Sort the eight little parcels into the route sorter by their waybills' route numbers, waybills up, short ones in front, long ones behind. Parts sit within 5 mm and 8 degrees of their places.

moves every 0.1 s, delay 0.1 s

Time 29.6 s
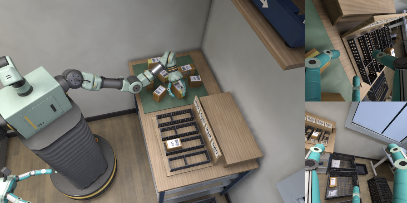C556 R402707290593535490487504401142t500418647i571541647m429541647e303735272 L545793469532570437533429438080t500548647i542476647m459476647e471768467

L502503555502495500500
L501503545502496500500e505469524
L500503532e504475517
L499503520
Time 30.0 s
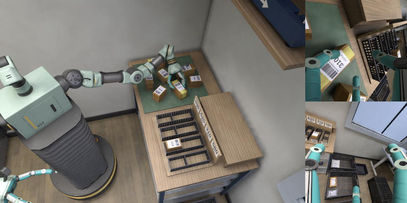C556 R402707290593535490487504401142t500418647i571541647m429541647e303735272 L546794484535571439536430438080t500548647i542476647m459476647e472759475

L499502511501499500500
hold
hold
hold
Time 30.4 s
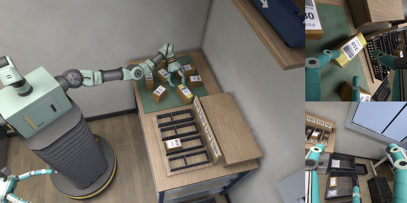C556 R402707290593535490487504401142t500418647i571541647m429541647e303735272 L546795487535572440536430438080t500548647i542476647m459476647e472756477

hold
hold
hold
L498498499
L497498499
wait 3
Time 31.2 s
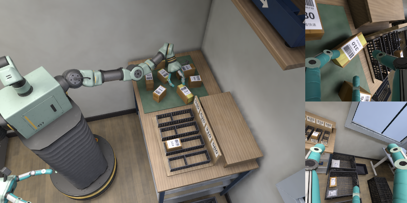C556 R402707290593535490487504401142t500418647i571541647m429541647e303735272 L546795487535572440536431438080t500548647i542476647m459476647e472757477

hold
L498495500
L498491500
L499482500
L499474500
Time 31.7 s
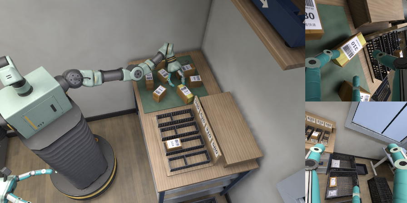C556 R403707290593535490487504401142t500418647i571541647m429541647e303735272 L546794487535572440537431438080t500548647i542476647m459476647e472757477

L499470500
L498470500
L498476500
L498482500
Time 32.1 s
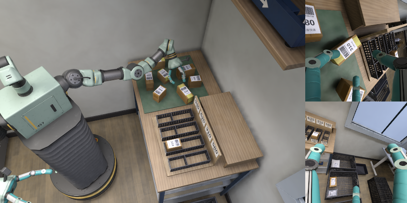C556 R402707290593535489487504401142t500418647i571541647m429541647e303735272 L546785487535572440537431438080t500548647i542476647m459476647e472755477

L498489499
hold
hold
hold
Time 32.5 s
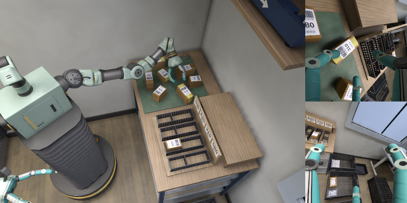C556 R402707290593535489487504401142t500418647i571541647m429541647e303735272 L546783487535572440537431438080t500548647i542476647m459476647e473754478

hold
B501504503
B504513512
B507523520
B507524521
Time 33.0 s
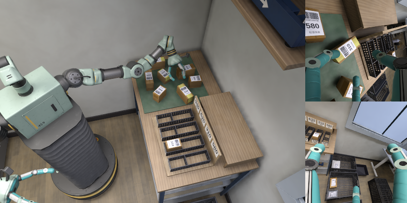C556 R408707293594534492490505401142t500418647i571541647m429541647e311735273 L546782494538572442538431439080t500548647i542476647m459476647e475754483

L504504504 B504515513
hold
hold
hold
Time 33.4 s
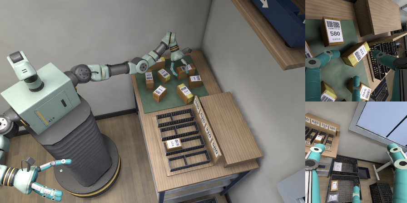C556 R417707298593535494492504400142t500418647i571541647m429541647e317735275 L550783502538572442540430440080t500548647i542476647m459476647e476755488

hold
hold
hold
hold
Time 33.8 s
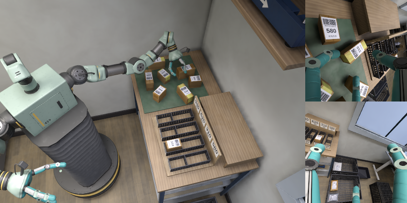C556 R416707297594535494492504400142t500418647i571541647m429541647e318735274 L549783501538572442540431440080t500548647i542476647m459476647e476754488

hold
hold
hold
hold
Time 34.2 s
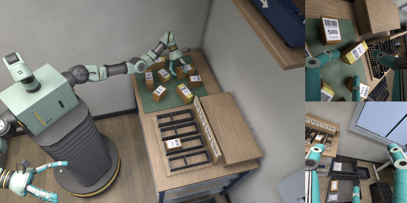C556 R416707297594535494492504400142t500418647i571541647m429541647e318735275 L549783501538572442540431440080t500548647i542476647m459476647e476754488

hold
hold
L496499504500498500500
L493499509500496499500
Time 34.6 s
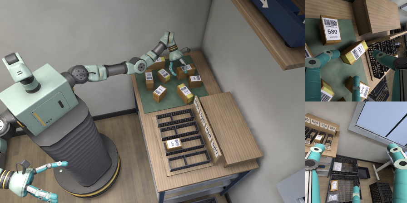C556 R416707298594535494492504400142t500418647i571541647m429541647e318735275 L549783502538572442540431440080t500548647i542476647m459476647e476754488

L489500517500492499500
L486501524499488499500
L482502532499482498500
L479503538499478498500
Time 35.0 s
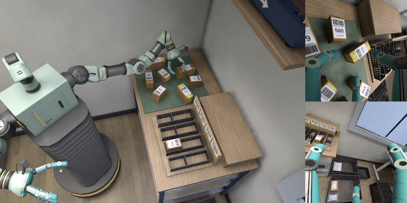C556 R416707297594535494492504400142t500418647i571541647m429541647e318735275 L546784508546571446545430445080t500548647i542476647m459476647e474759489

L477504542499475498500
L476504543499474498500
L475504544499474498500
L475504544499474498500
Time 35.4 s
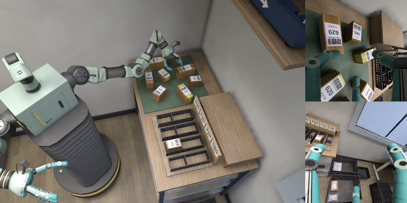C556 R416707298594535494492504400142t500418647i571541647m429541647e318735275 L540785522560569460556428460080t500548647i542476647m459476647e471766488

L474505543499474498500
L472506542499474498500
L470506540500474498500
L468506538500474498500
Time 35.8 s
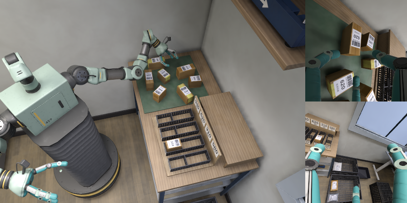C556 R416707297594535494492504400142t500418647i571541647m429541647e318735275 L532787536571567478563426478080t500548647i542476647m459476647e470769485

L465506534499473498500
L462507531499473497500
L459508525499474498500
L459509520499476498500
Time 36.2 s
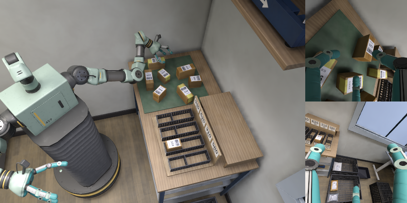C556 R416707297594535494492504400142t500418647i571541647m429541647e318735275 L521790546576564498564424497080t500548647i542476647m459476647e471772481

L462509515499479498500
R498499500 L467509511499483499500
L475509508500487499500
L483508505500491500500
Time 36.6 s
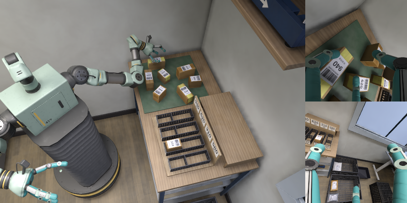C556 R416707297594535494492504400142t500418647i571541647m429541647e318735275 L511793551576563513562422511080t500548647i542476647m459476647e471775476

L490505503
L495502502
hold
hold
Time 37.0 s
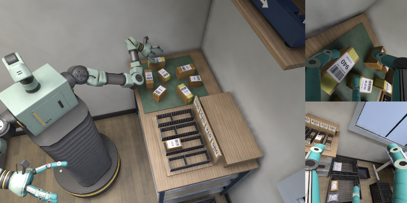C556 R416707297594535494492504400142t500418647i571541647m429541647e318735275 L508795552576563517562422514080t500548647i542476647m459476647e472775475

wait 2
L499503499
L500508498500501499500t500499500m501500500
L500515498t500496499i495503499m505503499
L500520498t500497500i497502500m503502500
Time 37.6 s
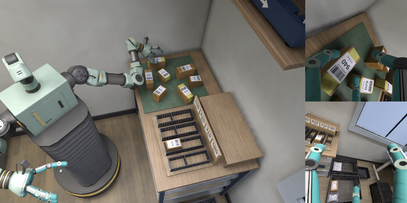C556 R416707297594535494492504400142t500418647i571541647m429541647e318735275 L509797551576563516561422513077t500547647i541476647m460477647e472776474

L499522499t500495500i496503500m504503500
L499521500t500492500i493504500m507504500
L499516500t500497500i495503500m504502500
L499511500t500487498i483509496m516509496
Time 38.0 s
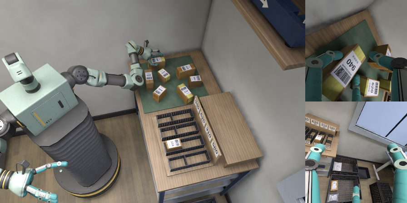C556 R416707297594535494492504400142t500418647i571541647m429541647e318735275 L509804551576563516561422513063t500540646i535480647m466481646e471777473

L499506500t500478493i472516489m528516489
Lt500473489i465519482m535519482
Lt500485493i468514485m531514485
Lt500515507i499496502m500495502
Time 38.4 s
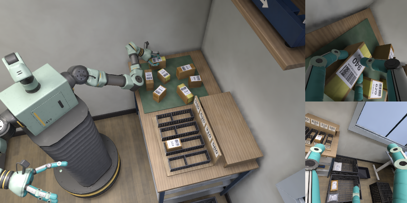C556 R416707297594535494492504400142t500418647i571541647m429541647e318735275 L509806551576563516561422513036t500514637i532494644m469494644e471777473

Li499491503m501491503
Li498491502m501490502
Li496494501m503493501
L498495500i494494500m505493500
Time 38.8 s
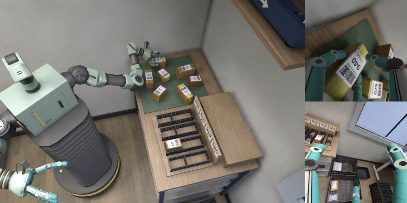C556 R416707297594535494492504400142t500418647i571541647m429541647e318735275 L509805551576563516561422513055t500533647i534485647m467485647e471777473

L499490500i493494500m507494500
L499479499i492494499m507495499
L500466497i492497499m508498499
L505453489i491500498m509501498
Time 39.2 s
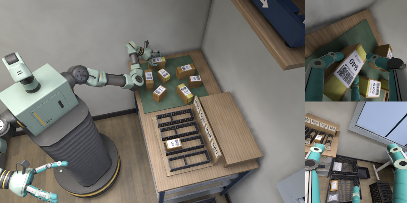C556 R416707298594535494492504400142t500418647i571541647m429541647e318735275 L509801551576563516561422513060t500533647i533477648m467477648e472776473

L510445479i490503498m510503498
L518448465i490504497m510505498
L524455453i489505497m511506497
L530468444i489506497m512507497
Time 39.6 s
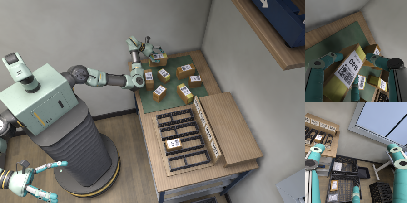C556 R416707298594535494492504400142t500418647i571541647m429541647e318735275 L514786542576563516562422513059t500533647i532479648m467478648e474776469

L532477439i488506496m513507496
L534486436500500499500m513506496
L533491435i487505496m514506496e511492432
L532495433i486505496
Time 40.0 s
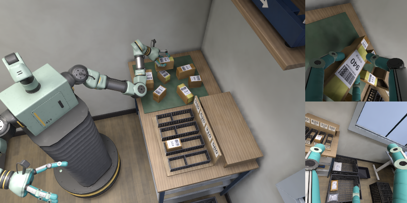C556 R416707297594535494492504400142t500418647i571541647m429541647e318735275 L525781523576563517561422513056t500533647i532482647m467482647e477775451

L530496433m515504496
L528497432500500500500i485504496m516504496
L526497431
L524497430i484504496m517504496
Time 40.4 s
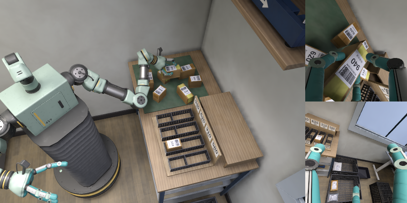C556 R416707297594535494492504400142t500418647i571541647m429541647e318735275 L534781502576563517562422513055t500533647i532483647m468483647e478772430

L522497429m518504496e485490432
L520497428i483504496m518504495e481489434
L517498428i482504496m518504495e477489435
L514498428500499500500i481504496m519504495
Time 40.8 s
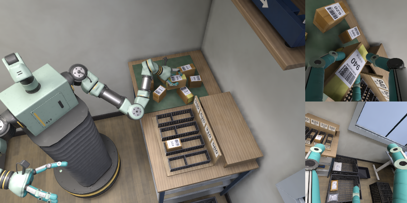C556 R416707297594535494492504400142t500418647i571541647m429541647e318735275 L541780480576563517562422513055t500533647i533483647m468483647e473769410

L512498427
L511499427i480504495m520504495
L510500427m520504494e466491450
L509503429i479504494m521504494e465493455
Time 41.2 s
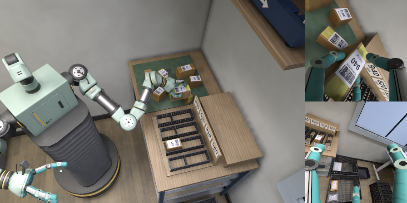C556 R416707297594535494492504400142t500418647i571541647m429541647e318735275 L545781457576563518562422514055t500533647i532483647m468483647e463767393

L509506433e466494461
L507510443i478504494m522504494e470499471
L506514455i477504493m522504493e475503480
L503516471m523504493e482505488
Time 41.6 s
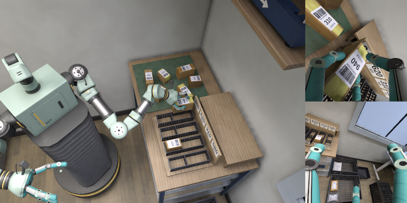C556 R416707297594535494492505400142t500418647i571541647m429541647e318735275 L548784438576563518561422514055t500533647i532483647m468483647e454766383

L502515484i476504493
L500510494m524504493
Li475504492m524504492
Lm525504492
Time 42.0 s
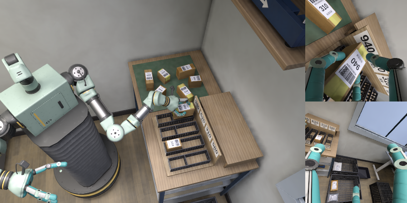C556 R416707297594535494492505400142t500418647i571541647m429541647e318735275 L549788434576563518561422514055t500533647i532483647m468483647e451768381

hold
Li474505491m526504492
hold
L500499502i473505491m527504491
L501501503
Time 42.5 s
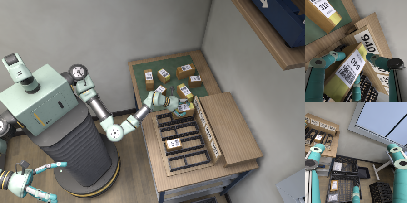C556 R416707297594535494492505400142t500418647i571541647m429541647e318735275 L549788434576563517561422514055t500533647i532483647m468483647e451768381

L502503505500501499500i472505490m528504491
L502507505
L501510504i471505490m529505490
L500516502500500500500
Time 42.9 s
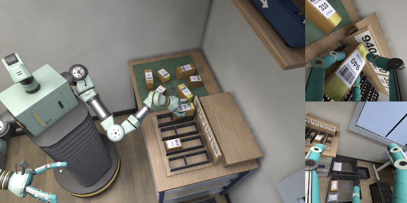C556 R416707297594535494492505400142t500418647i571541647m429541647e318735275 L549790435576562517561422513055t500533647i532483647m468483647e451770383

L500521501i470505489
L499525501m530505490
L499527501m530505489
L499525501i469505488m531505489
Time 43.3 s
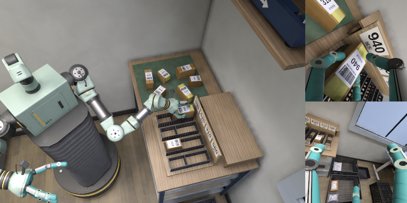C556 R416707297594535494492505400142t500418647i571541647m429541647e318735275 L549797435576563517561422513055t500533647i532483647m468483647e449774385

L499521501t500503500i471504489m529503490
L499514501t500509500i476500491m524500491e497506502
L499510501t500508500i477499491m523500491e498502501
Li478499491m522500491
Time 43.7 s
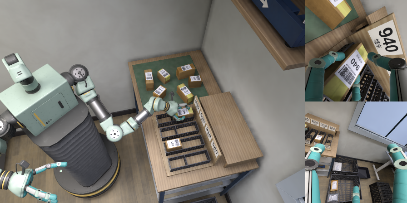C556 R416707297594535494492505400142t500418647i571541647m429541647e318735275 L549803435576563517561422513061t500541647i532480646m468480646e447778386

Li478501492m522501492
Li479501493m521501493
Li480501494m520501494
Lm519501495
Li481501495m518501495
Lt500501500i483500496m517500496
Lt500506500i488497498m511497498
Li490496498m510496498
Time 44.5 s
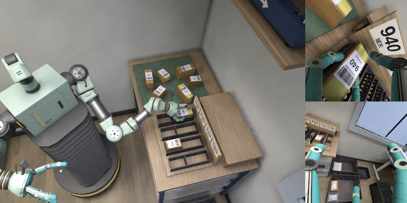C556 R416707297594535494492505400142t500418647i571541647m429541647e317735275 L549804435576562517561422513064t500544647i532480645m468480645e447777386

Li491495499m508495499
Li493495499m506495499
Li495495499m505495499
Li496495500m503495500
Li498495500m502496500
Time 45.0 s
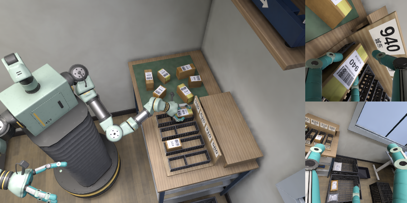C556 R416707297594535494492505400142t500418647i571541647m429541647e318735275 L549804435576562517561422513070t500548647i533476646m467476646e447777386

Li499496500m500496500
Li500496500m499496500
Li500496500m498496500
Li502496500m497496500
L500500501i503496500m496496500
Li504497501m496497501
Li504497501m495497501
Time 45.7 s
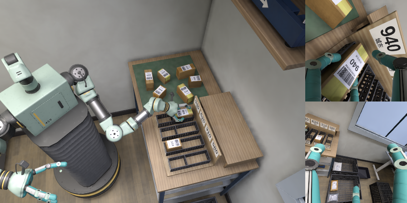C556 R416707297594535494492505400142t500418647i571541647m429541647e318735275 L549804435576562517561422513075t500548647i535473646m465473646e447777386

Li505497501m493500501
Li506498500m496504500
L500496502i507498501
L500490503i507498501
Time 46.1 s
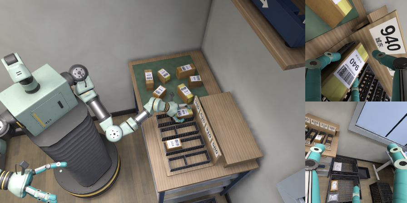C556 R416707297594535494492505400142t500418647i571541647m429541647e317735275 L549804434576563517561422513080t500548647i539473646m458474647e447777386

L500477504500503500500i502503500m500501500
L501466505500506500500
L501461511500512501500
L503461517501517502500e531489518
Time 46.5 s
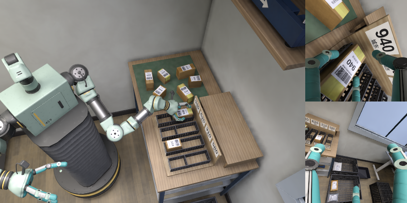C556 R416707297594535494492505400142t500418647i571541647m429541647e318735275 L549798435576563515562422511081t500548647i542475647m458476647e450775386

L504466524501522503500i499501500
L505470528501525503500
L506473532500526502500
L506476534500527502500
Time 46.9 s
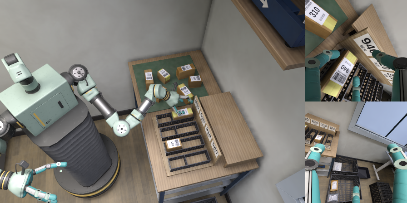C556 R416707297594535494492505400142t500418647i571541647m429541647e318735275 L551788441576565499565424496080t500548647i542476647m458476647e462773397

L507480535500527502500
L507485537501527502500
L507491538501527502500
L507497539501527502500
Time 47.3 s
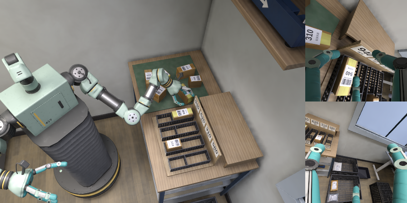C556 R416707297594535494492505400142t500418647i571541647m429541647e318735275 L553782451571567478563426476080t500548647i542476647m458476647e473774419

L507503538500527503500
L506508537500526503500
L506513536500526503500
L505517534500526502500
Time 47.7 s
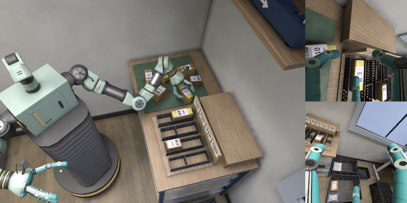C556 R416707297594535494492504400142t500418647i571541647m429541647e318735275 L555784462559570460556428459080t500548647i542476647m458476647e478774443

L505519531500525502500
L505520529501524502500
L504519525501521502500
L503517521501518501500
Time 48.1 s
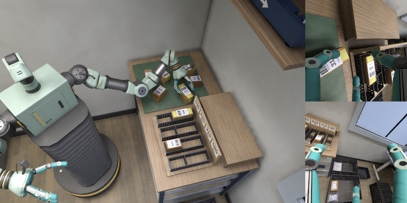C556 R416707297594535494492504400142t500418647i571541647m429541647e318735275 L557790472544571446545430444080t500548647i542476647m458476647e480767462

L502513515500514501500
L500510510500510500500
L499506506
hold
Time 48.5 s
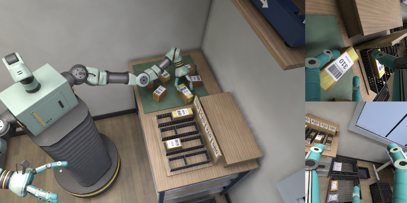C556 R416707298594535494492504400142t500418647i571541647m429541647e318735275 L558795476535572440536430438080t500548647i542476647m458476647e481760470

hold
hold
hold
L498503499
L498508499501500500500t500499500
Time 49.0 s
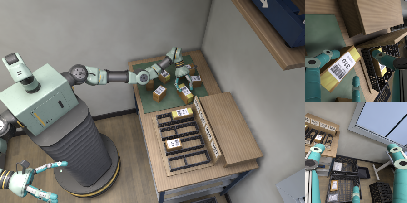C556 R416707297594535494492504400142t500418647i571541647m429541647e318735275 L558796477534572439536430438080t500548647i542476647m458476647e481760471

L497515499t500496499i495503499m505503499
L497519499t500497500i497502500m503502500
L498521499t500495500i496503500m504503500
L498520499t500492500i493504500m507504500
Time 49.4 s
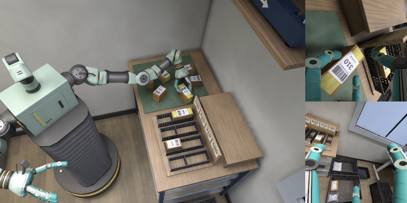C556 R416707297594535494492504400142t500418647i571541647m429541647e318735275 L557802477534572440536431437072t500544647i538478646m462478646e481762470

L499516500t500497500i496502500m504502500
L498511500t500487497i484509496m516509496
Lt500495500i500500501m504502500
Lt500496501i502498501m499498501
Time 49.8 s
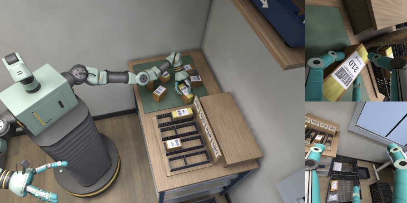C556 R416707298594535494492504400142t500418647i571541647m429541647e318735275 L557806477534572440536431437055t500533645i533483646m467483646e480762471

Lt500495499i488505497m512504497
Lt500484494i474514490m525513491
Lt500481492i470516486m529516487
Lt500491497i475510491m524510491
